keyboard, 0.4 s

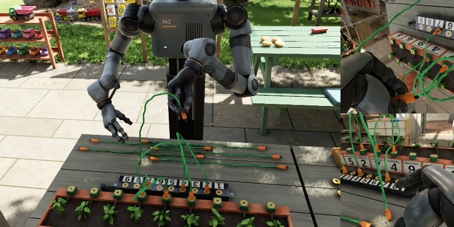R -212 737 978, 64 76 -8, -9 -3 -100, 96, tips 17 -12 122, 29 105 124, 6 106 124, -13 40 67. L 19 513 780, 5 47 -88, 90 -40 -16, 3, tips 16 -34 123, 24 -58 125, 6 -51 125, -14 -43 56. Base. Camera 879, -2 56 83, 100 4 0

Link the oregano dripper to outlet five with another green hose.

R> d7 f2 s3 k13 q19 j15 x33 thumb -1 16 1 index -1 -16 1 middle 0 -16 0 L> x3
